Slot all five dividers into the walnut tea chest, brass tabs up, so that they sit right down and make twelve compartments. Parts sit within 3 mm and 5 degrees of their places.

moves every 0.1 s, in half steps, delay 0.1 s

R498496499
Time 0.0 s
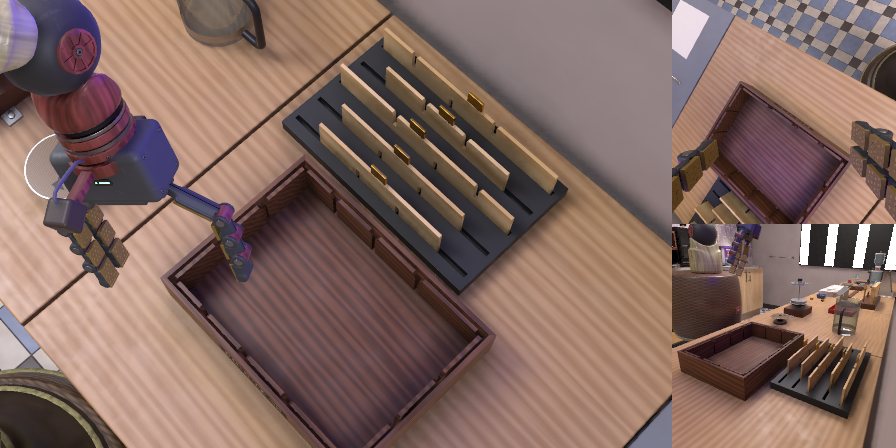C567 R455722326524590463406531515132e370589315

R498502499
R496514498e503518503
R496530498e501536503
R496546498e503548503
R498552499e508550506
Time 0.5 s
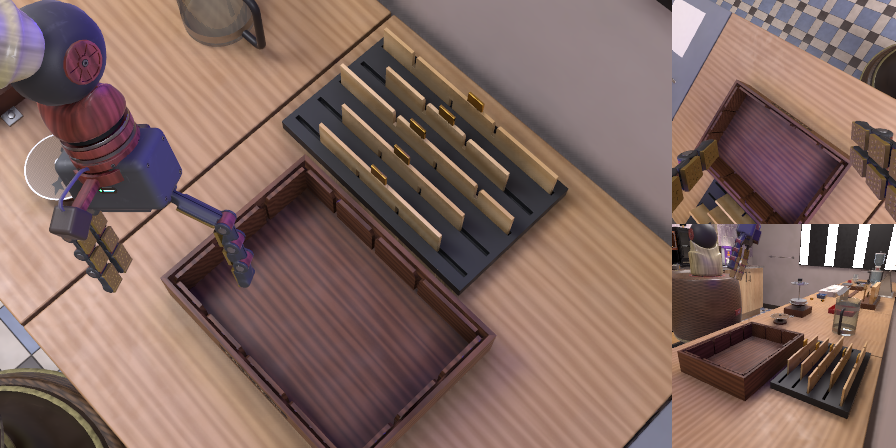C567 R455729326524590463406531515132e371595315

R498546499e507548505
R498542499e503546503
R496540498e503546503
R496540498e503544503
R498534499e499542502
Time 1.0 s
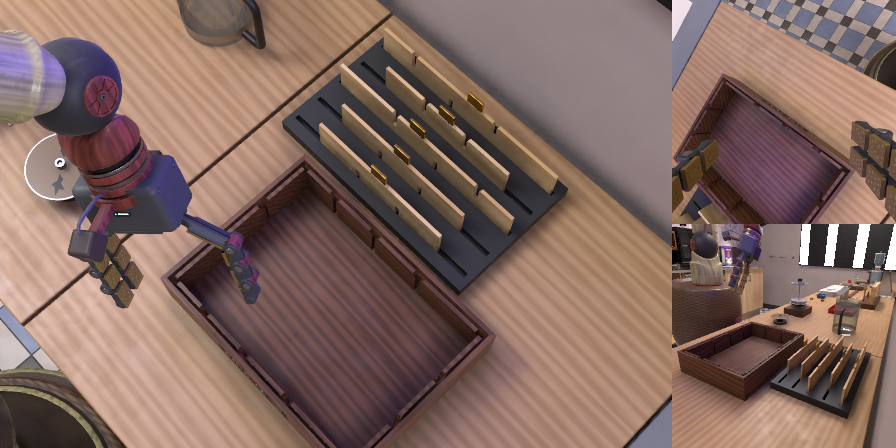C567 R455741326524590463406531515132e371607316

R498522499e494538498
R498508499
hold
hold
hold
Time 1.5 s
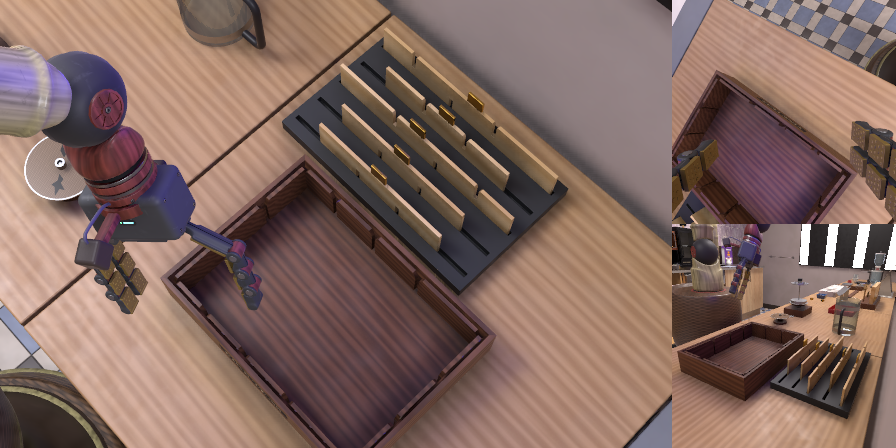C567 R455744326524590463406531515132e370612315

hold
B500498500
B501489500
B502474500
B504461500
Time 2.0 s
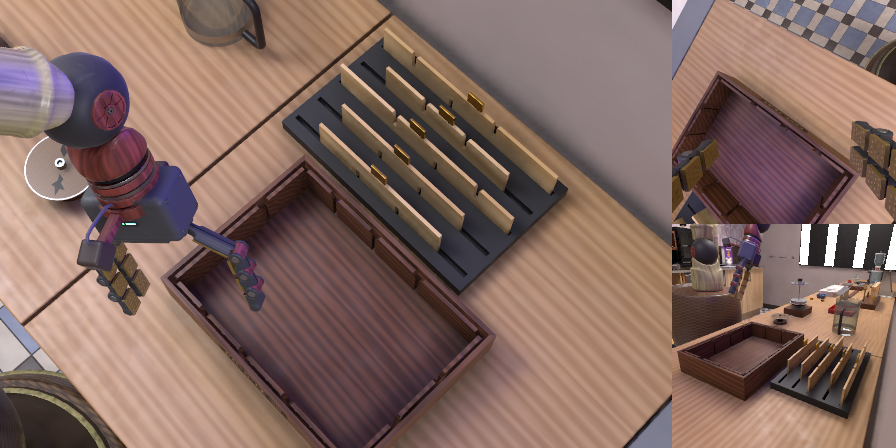C567 R458744325525589463406532515132e374612313

B504457500
R503500497 B503463500
B502477500
hold
hold
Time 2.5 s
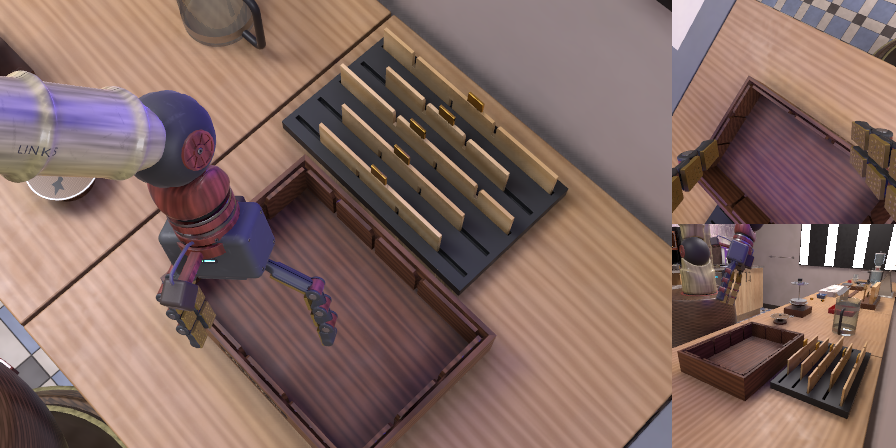C567 R473745317524590463406531516132e387612306

hold
hold
hold
hold
hold
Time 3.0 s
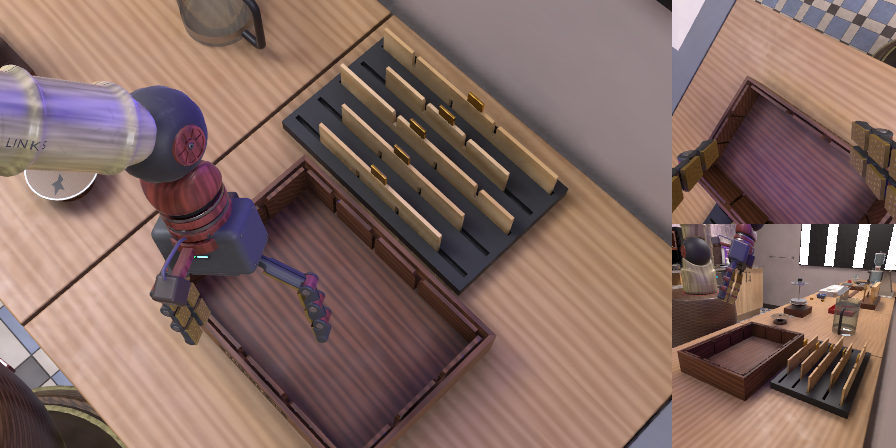C567 R473745317524590463406531515132e388612306

hold
R504498511499496502460
R515500526497492503460
R532504553493484506460
R544508574492476509500
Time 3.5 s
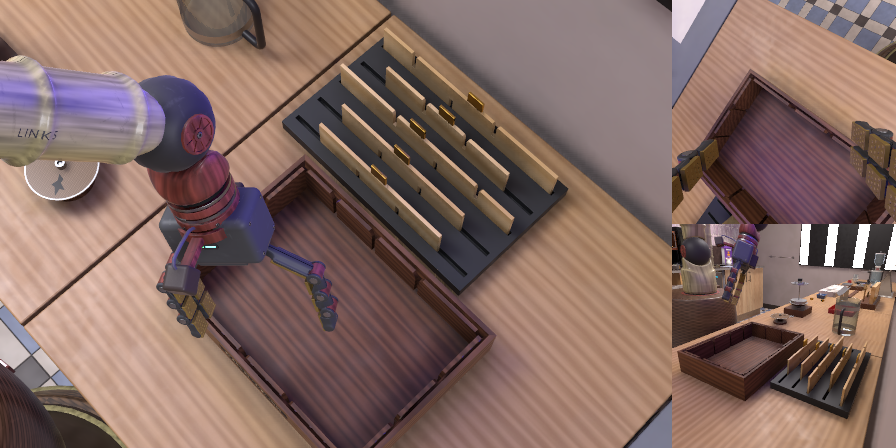C567 R476745323524589462405529509132e392614310

R559510595489468510500
R565510607486464512460
R567510612484464511460
R567510612485464509460
R567510612484464506460
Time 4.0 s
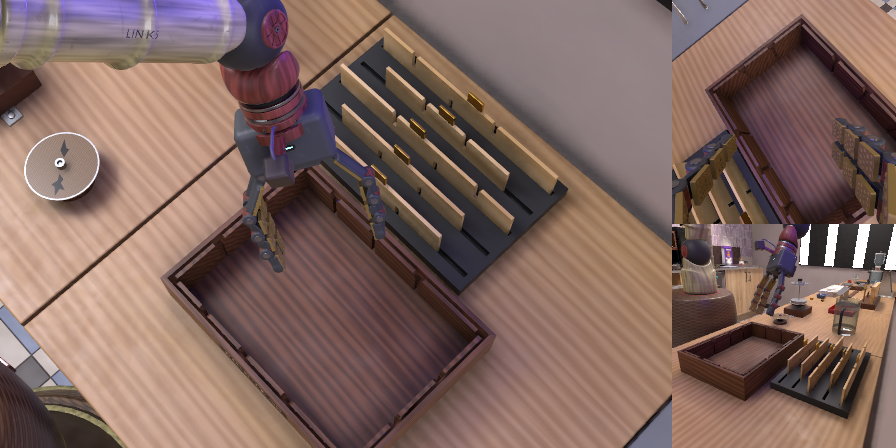C567 R493749351526587458404517476093e408625329

R567510612485464504460
R569512613483464504460
R570512611483464504460
R569516613482466501460
R567518607483466499460
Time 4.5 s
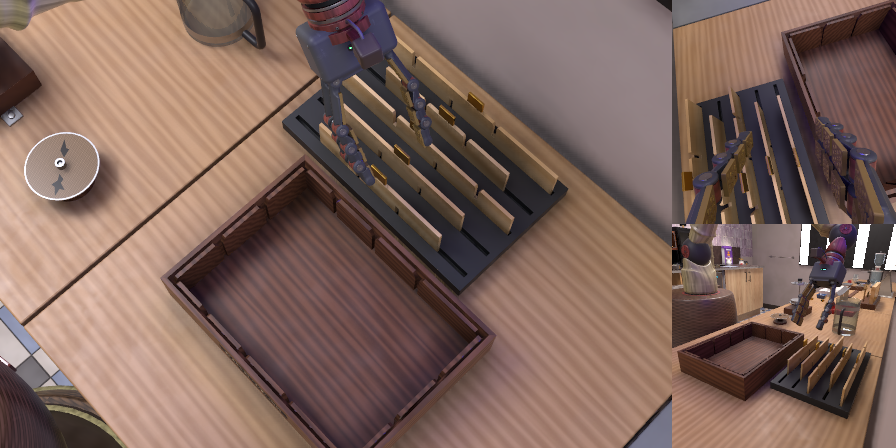C567 R511753381535581453416505446060e420645350

R556520592486470498464
R545516572490476498500
R527508542494486498500
R515502522497492497500
hold
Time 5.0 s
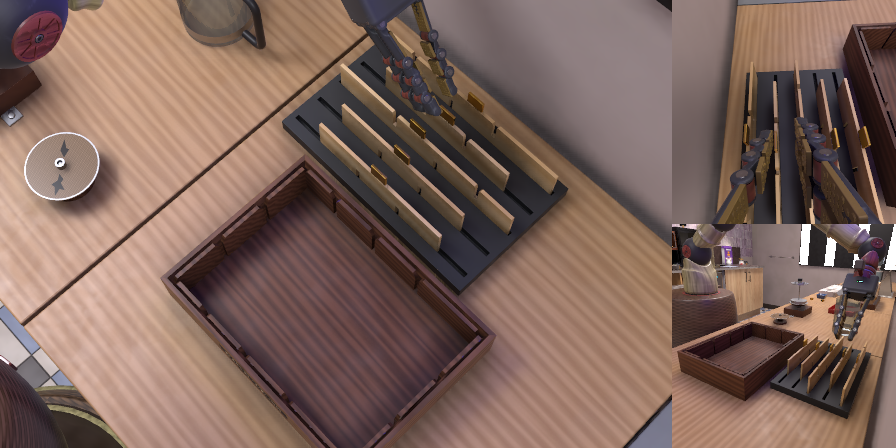C567 R522757398543577452426499432024e425661361

hold
hold
R498496499
hold
R498496499
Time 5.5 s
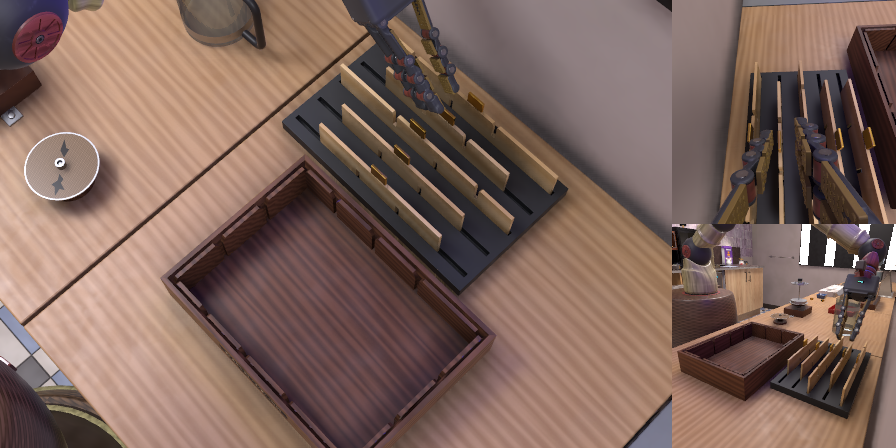C567 R522757398544576453427500432024e425661361

R497494497
R497492497
hold
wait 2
R503506499
R509518500
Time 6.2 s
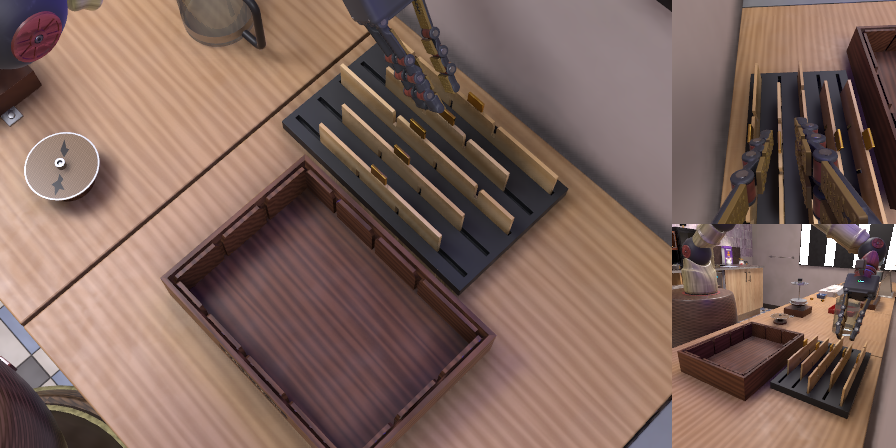C567 R522757398544576453427500432024e425661361

R511536496503500499500
R512546492
R509546489
R507540488500500500476
R504528491
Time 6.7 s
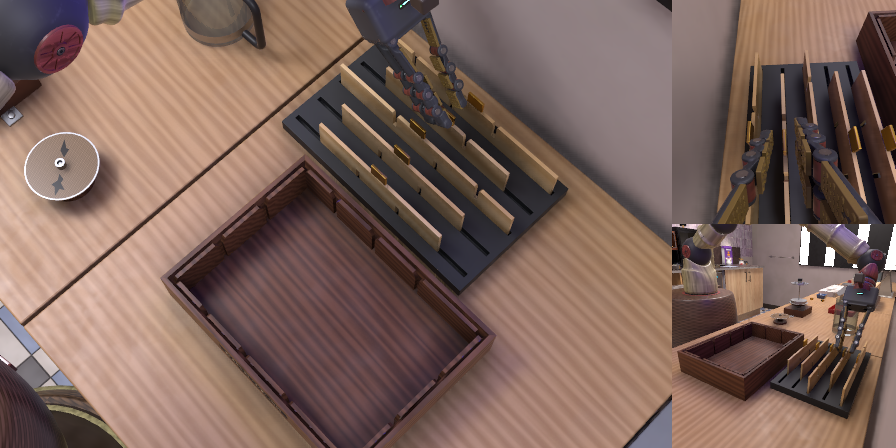C567 R525768397544577454427501432024e429668361

R502514494
R497504497
hold
R496496498
hold
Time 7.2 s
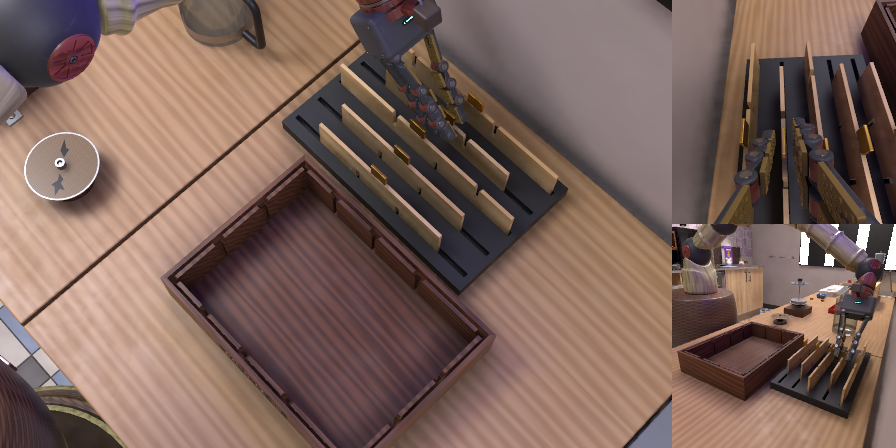C567 R526771396544577454427501432012e429669361

hold
hold
R498478499
R498454499
R498418499
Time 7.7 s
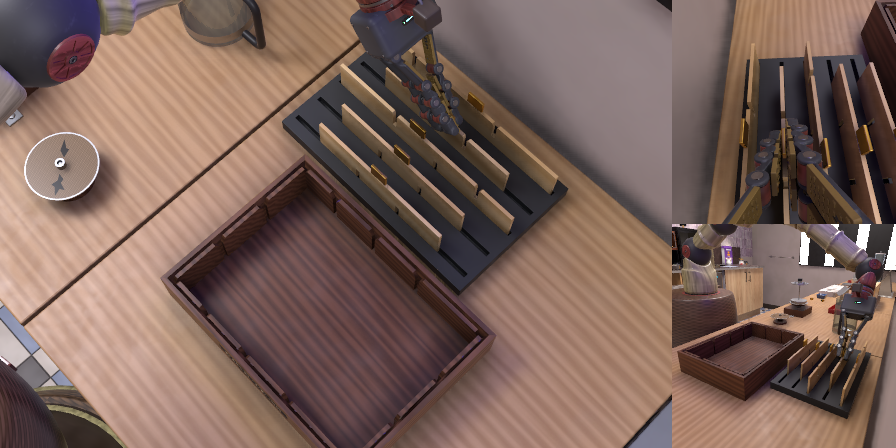C567 R526769396544577454427501432004e429667361

R493396495
R486392483502496501500
R475410467503490503500
R461440448504482506500
R449466432504474506500
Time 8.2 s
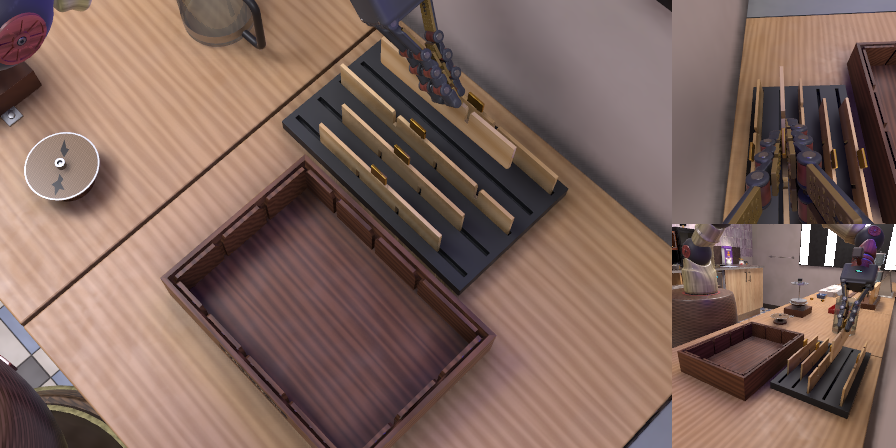C567 R523746391546578458431501428004e421646351

R441480420503466508500
R438484417505462509500
R439488419503460508500
R441490424501458507500
R444492428500454504500
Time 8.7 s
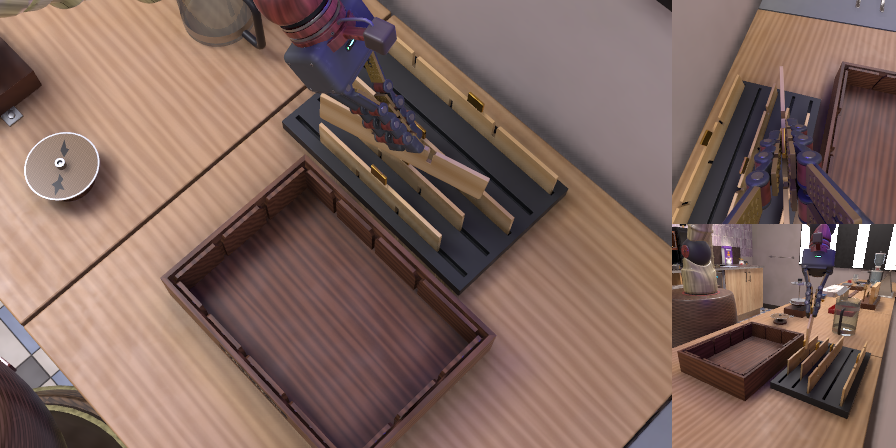C567 R508743371553582477458501409004e405623329

R448494429499452502500
R449496432499450502500
R451498437498446499500
R454500441499444497500
R455504443500442496500
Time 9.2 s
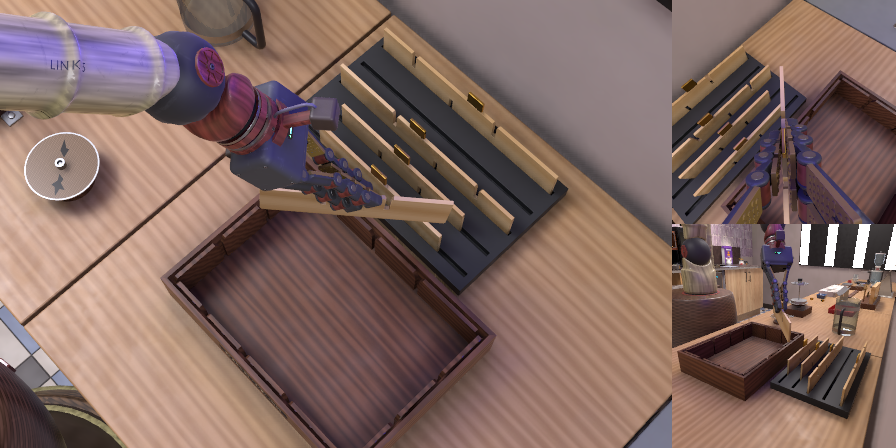C567 R495743353558582503504500400004e390613310

R459506448502438494500
R460508452502436494500
R464510458503440493500
R470514468505448493500
R479518478504462495500
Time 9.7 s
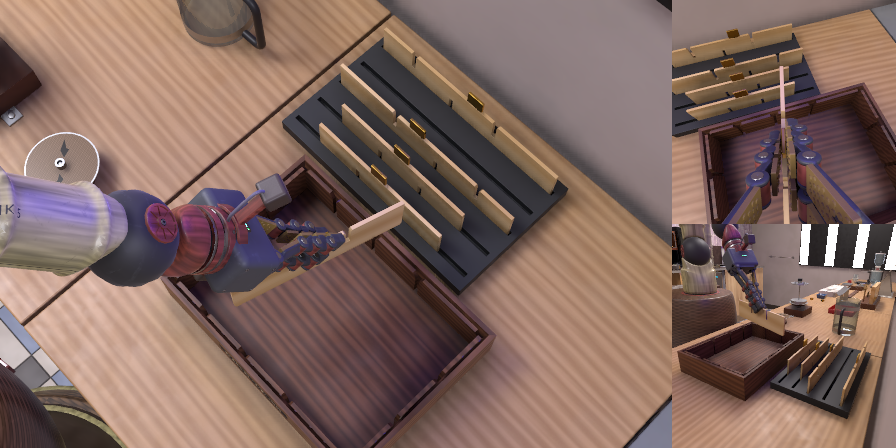C567 R486745340552578535556500417004e383614296

R486522487502476496500
R493520495501490498500
R496512498
R496506498500500500500
hold
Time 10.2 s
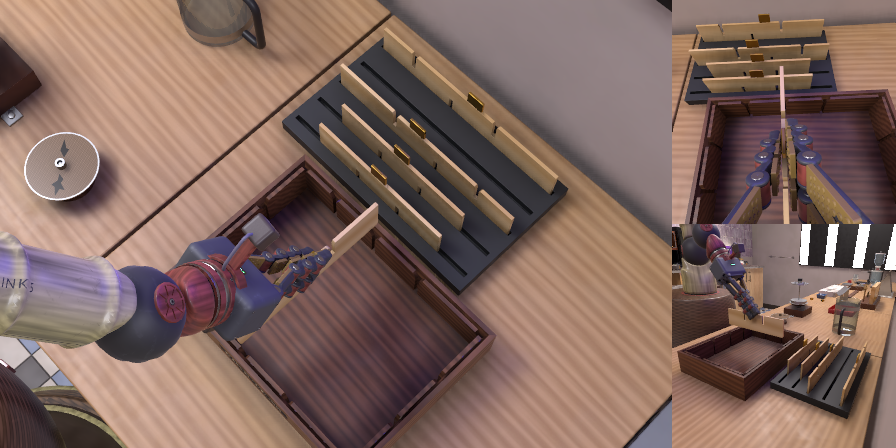C567 R484751338548576544568500427004e385618295

hold
R500508496
R500520496499498497500
R500526496
R496524498
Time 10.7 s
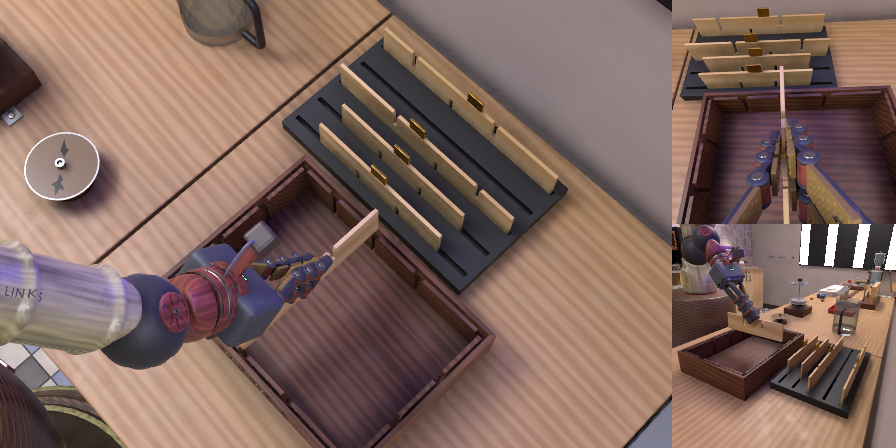C567 R484755337548576544569499427004e387621295

R496524498
R496524500
R498526499
R498530499
R498532499
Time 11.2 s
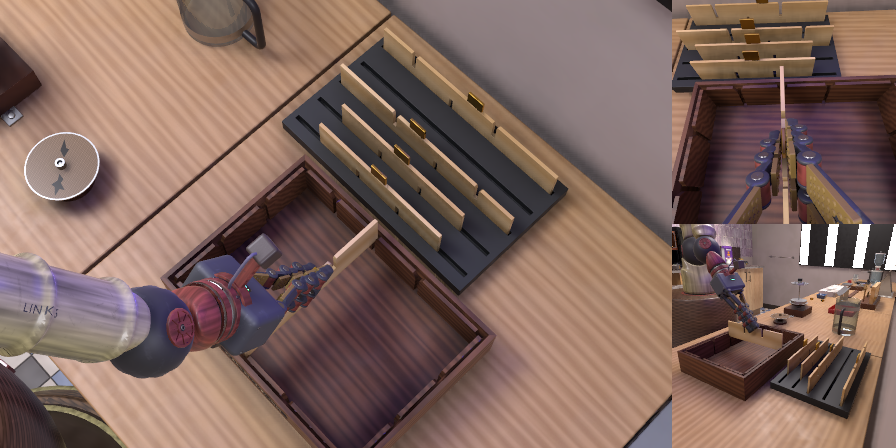C567 R484763338548576544569499427004e390626296

R496534498
R496530498
R496526498
R498516499
R498510499
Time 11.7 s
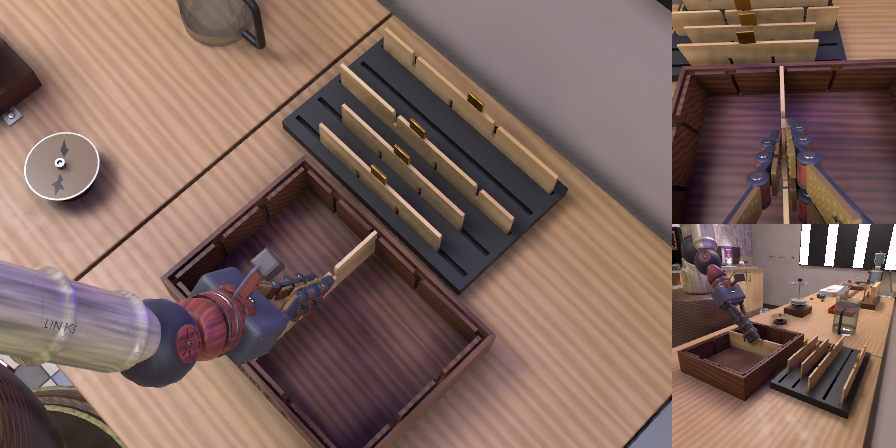C567 R484771338548576544569499427004e393633296

hold
hold
hold
R496498498500500500510
R496498498500500500507
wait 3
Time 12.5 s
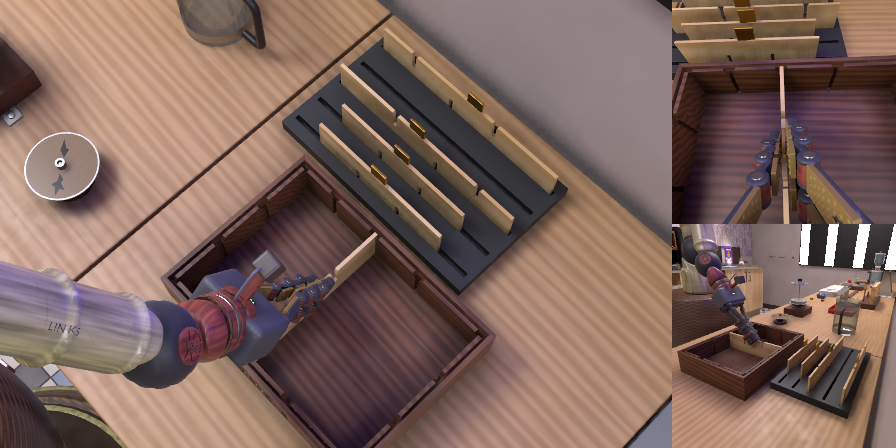C567 R484772337548576544569499427007e393633296

hold
hold
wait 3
R498478499
R498456499
R499426502500498500500
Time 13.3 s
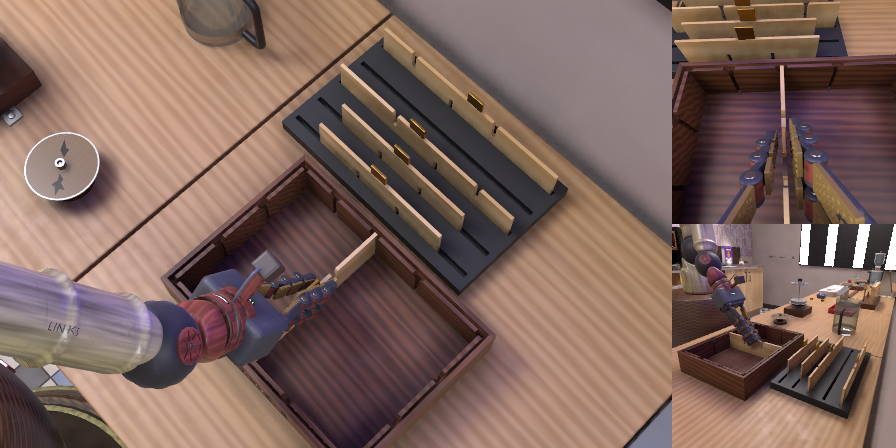C567 R484769337548576544569499427013e391630296

R502412505500496500511
R512426518501486498500
R519458532501474498500
R529484548502460501500
R540492559504448500500
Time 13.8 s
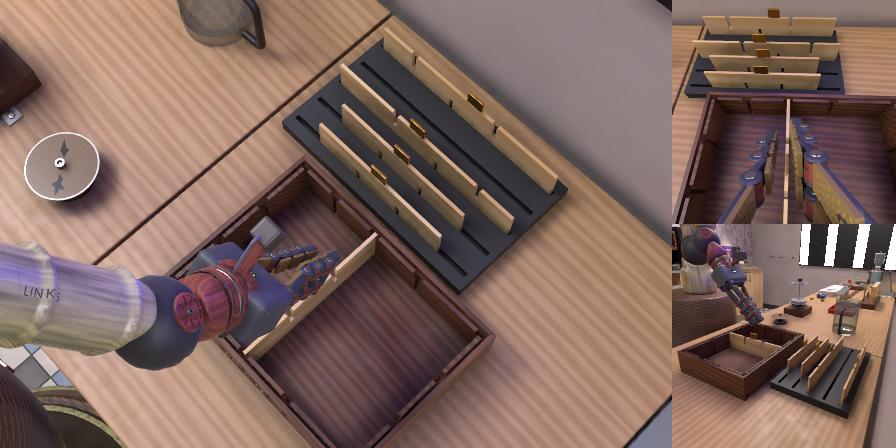C567 R487754342543576550577498437013e395621296

R545496563504442500500
R544496565505440498500
R540496568505440498500
R540496568505440498500
R542496568506442501500
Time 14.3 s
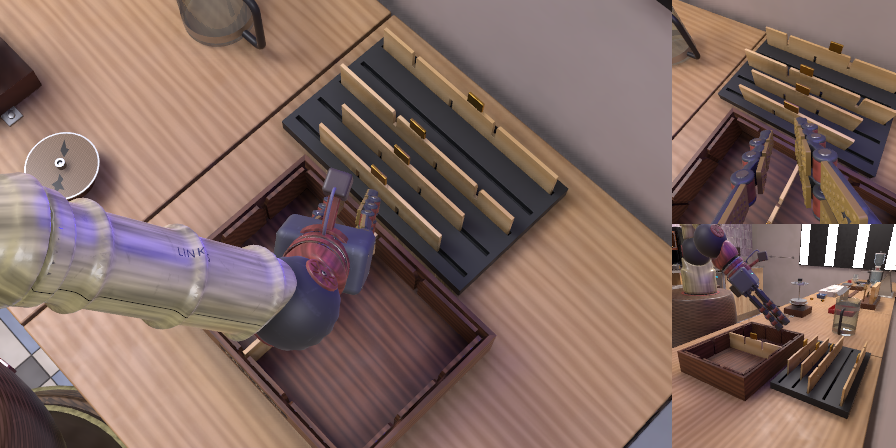C567 R499754360511574566599499484024e420630301

R543496567506442501500
R544496565506442501500
R542496564504442500500
R538500562504444500500
R535504559506448501500
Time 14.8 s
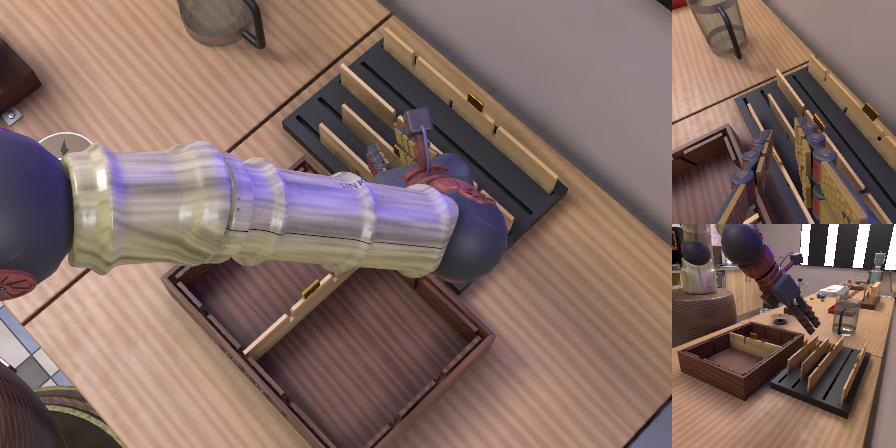C567 R511754377474572565593500537024e443652312

R532508551506456501500
R527512542504462500500
R517512531503474499500
R505508518503486499500
R499500506
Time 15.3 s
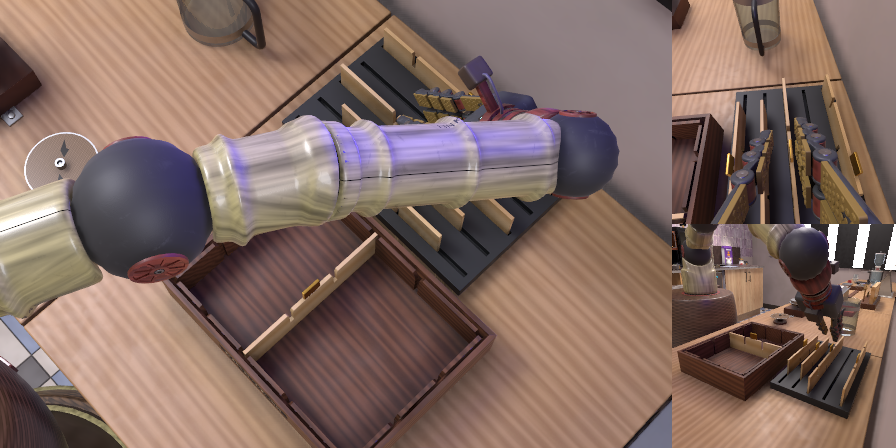C567 R518758388453570553575500567024e456675321

hold
R498496499500500500500
hold
hold
R496496498
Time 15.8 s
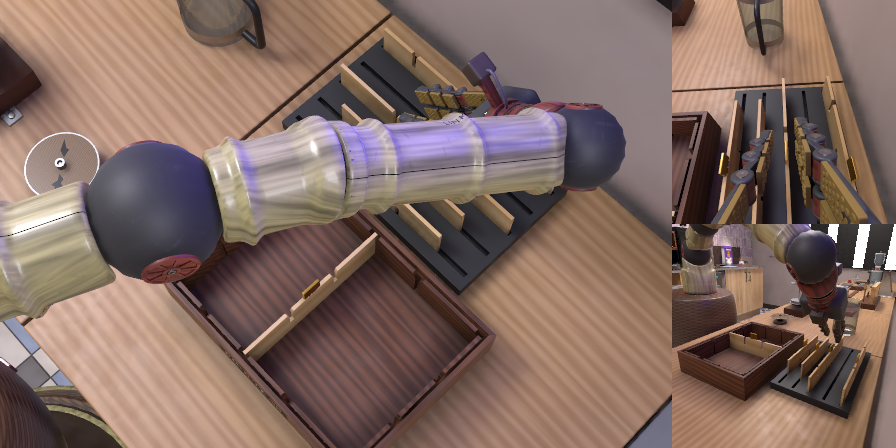C567 R518758389452570553574499568024e456676321

hold
hold
R494494498
hold
hold
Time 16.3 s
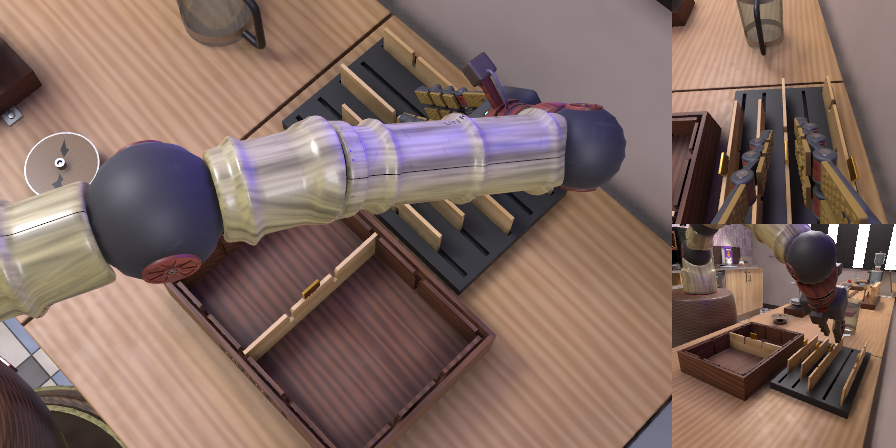C567 R518758389452570553574499568024e456676321

hold
R497506503502500501500
R495518507
R492534509
R488542512
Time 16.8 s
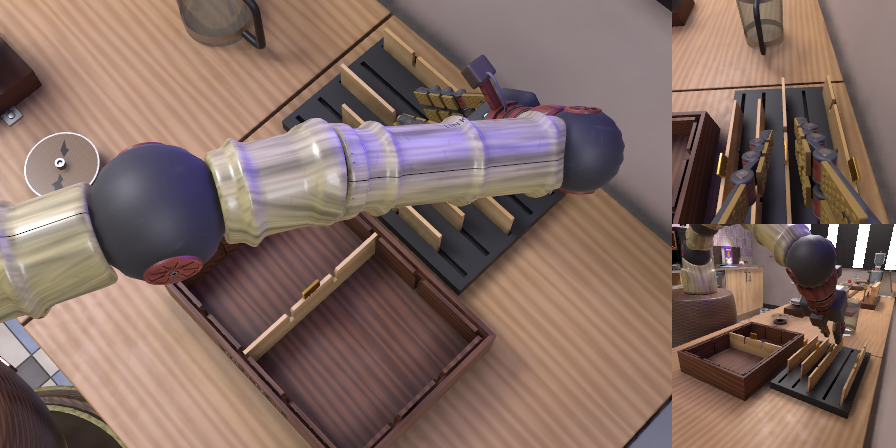C567 R518761390452569553574499568024e457679322

R486544512
R488538508500500500476
R491526505
R492514503
R495504502
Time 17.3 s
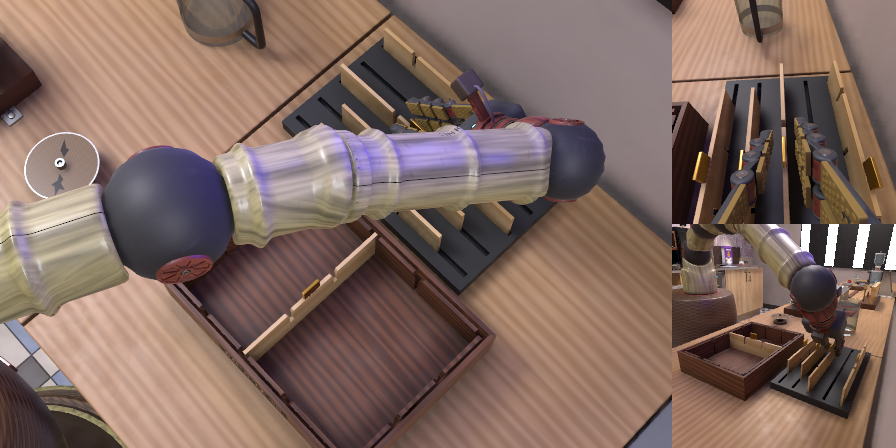C567 R516771392451569553574500568024e457683324

hold
R496496498
hold
hold
hold
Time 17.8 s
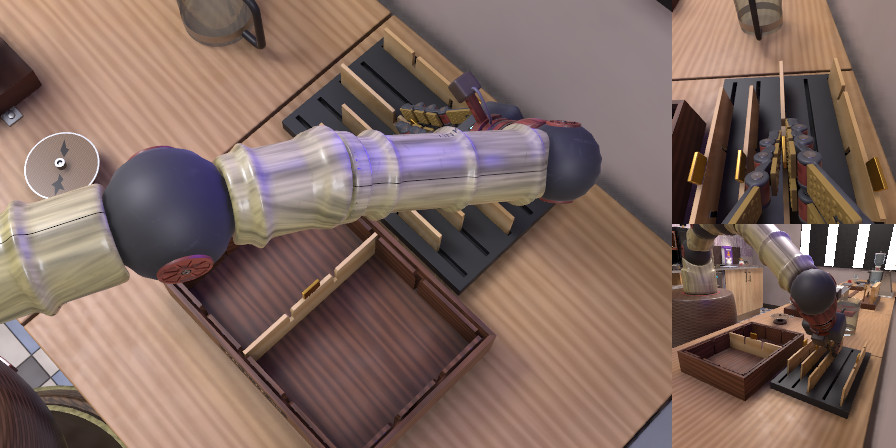C567 R516772392451569553574500568005e457683324

hold
hold
R497496501
hold
R496498500
hold
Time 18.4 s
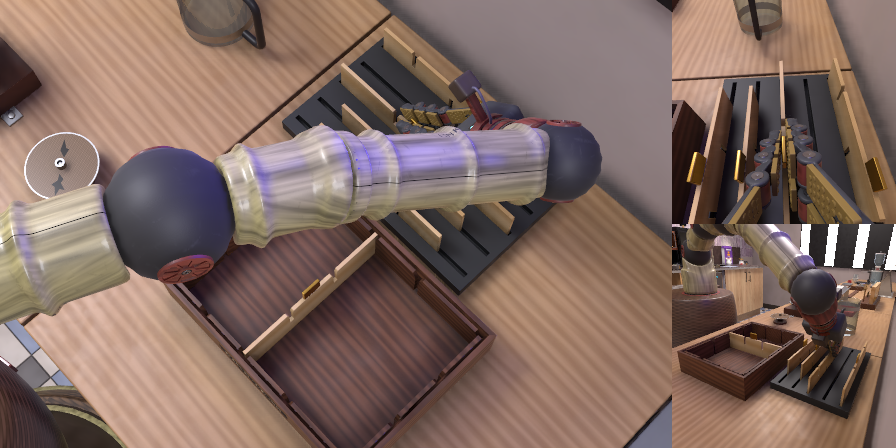C567 R516772392451569553574500568004e457683324

hold
R496478498
R496456498
R498418499
R497394497500502500500
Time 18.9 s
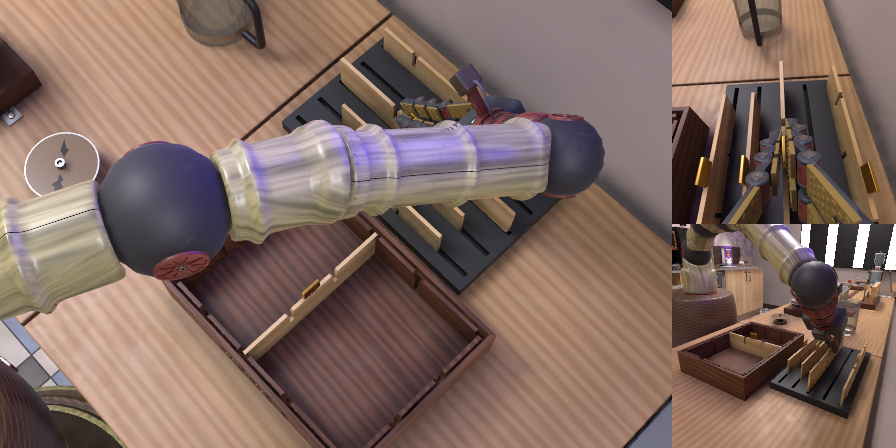C567 R516764392451569553574500568004e456678323

R495392491499506497500
R488412482498510499500
R484442471496516498500
R482468462495522496500
R479482454493528495500
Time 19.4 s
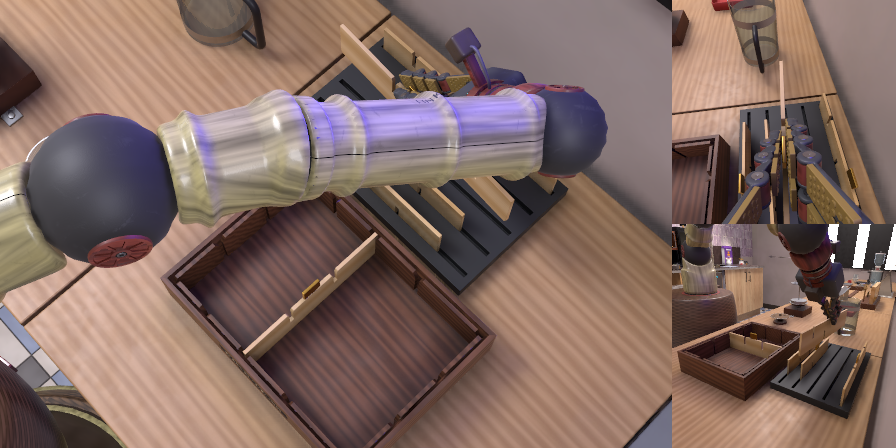C567 R513745387460571557581499558004e447657318

R476484450491532496500
R475486452491534496500
R475486452493534497500
R475488452493536497500
R477488453492538499500
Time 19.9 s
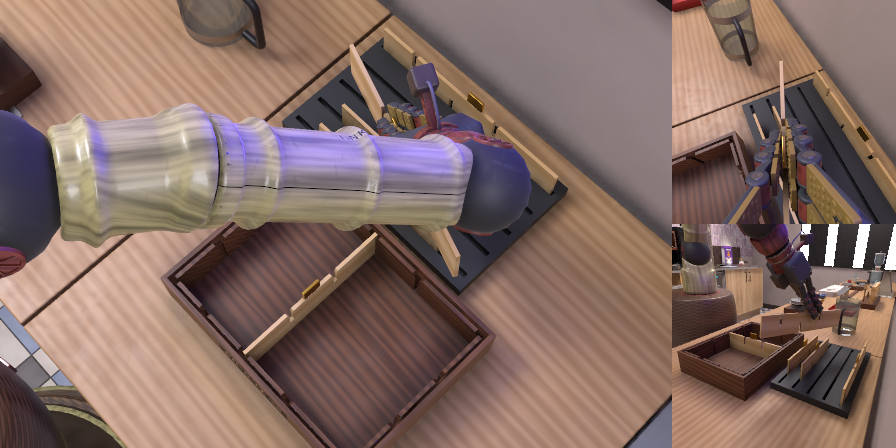C567 R508743374481576563596499530004e432638309

R478490456494538499500
R478490456494538499500
R480490456494540499500
R480490456496542500500
R479492458496544500500
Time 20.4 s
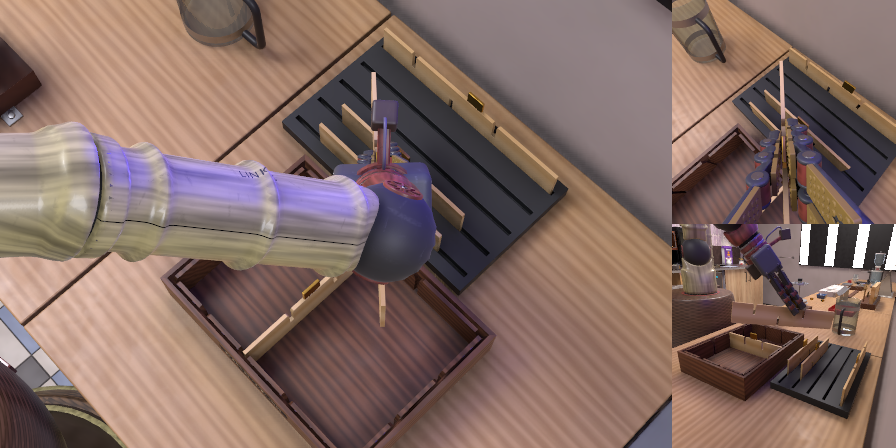C567 R503741363505579562600499493004e416626302

R481494459496544500500
R480494461497546501500
R480496461498546499500
R480496461498548499500
R482496462497550501500
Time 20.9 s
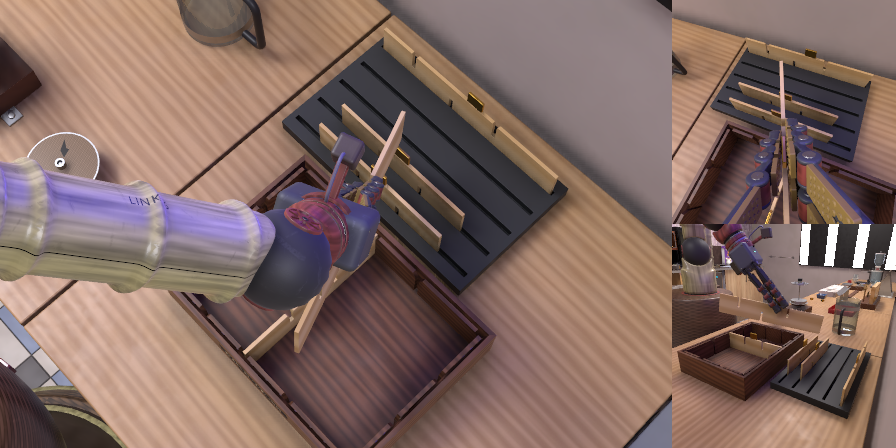C567 R498741352530579553588499453004e400618299

R484496462498550499500
R484498462500550500500
R481500463501552498500
R483498464501554498500
R482500466499556497500
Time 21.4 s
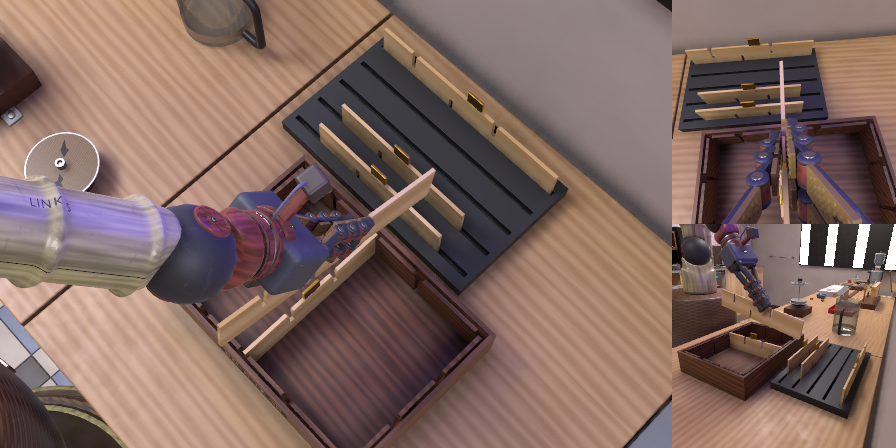C567 R494741343551579534556499417004e387614298

R484500467499556497500
R484504467500558496500
R485504465500560496500
R484502467500560496500e501500522
R485504469501560494500e513502530
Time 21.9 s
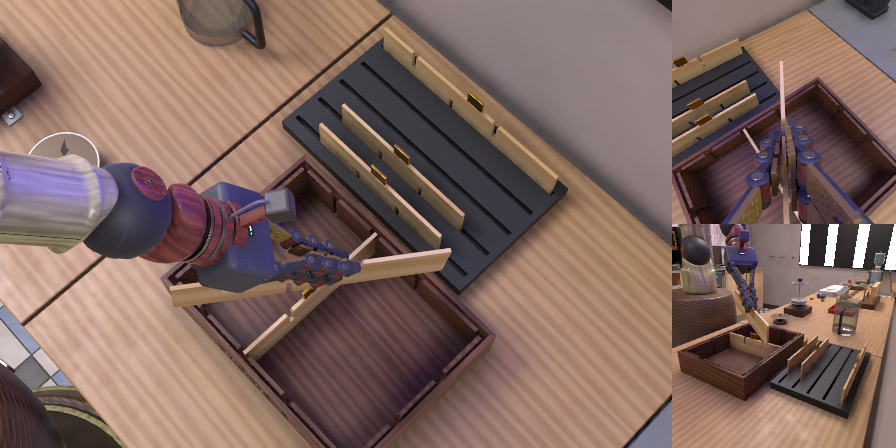C567 R491742334564577503507499400004e381614301

R487506470499562493500
R487506470497564492500
R488504473496564494500
R488506473496564494500
R489508476494560493500
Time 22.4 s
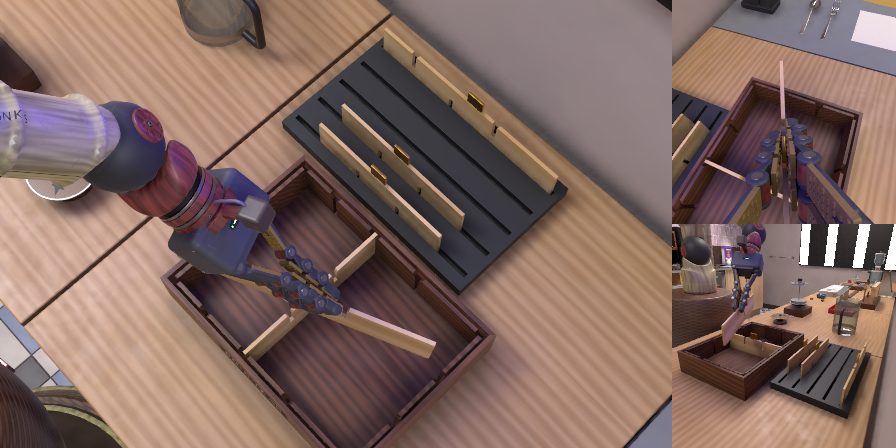C567 R487745326560573466451499413004e388616311

R491512481494552493500
R493516486496538494500
R495522491497524497500
R496520494499512497500
R498514499
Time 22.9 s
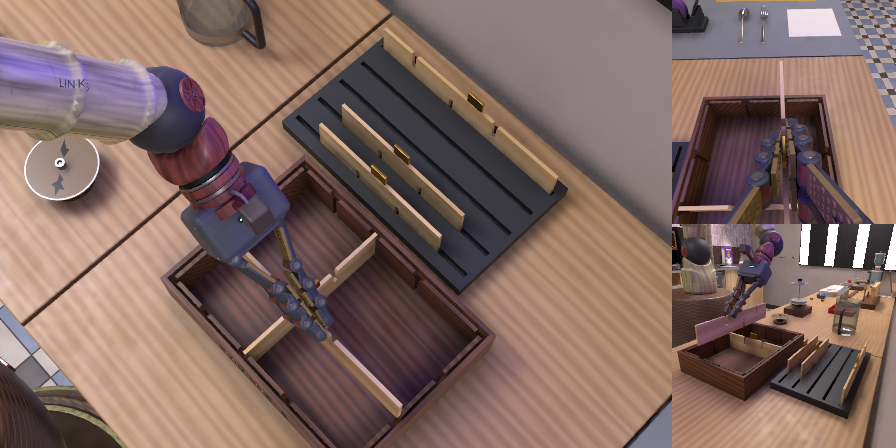C567 R486750322548569446427498432004e397623320

hold
R498498499
hold
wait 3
R500496500
R500498500
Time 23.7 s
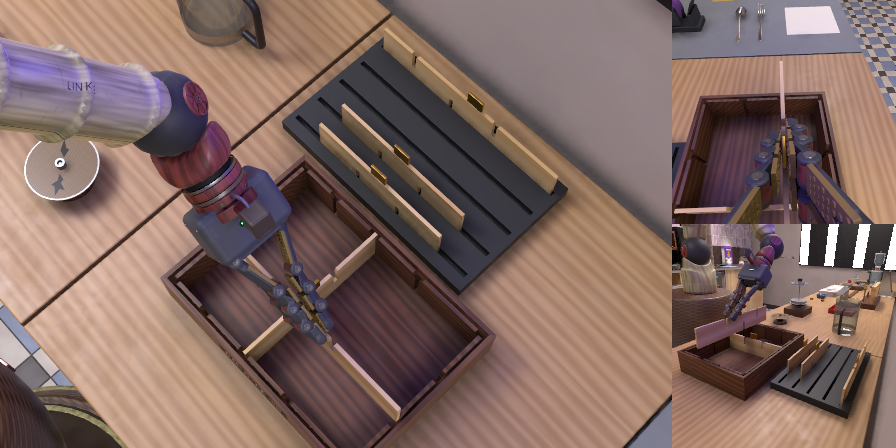C567 R486751323549569446427499432004e398623320

hold
hold
hold
R495508502
R491520505503500499500
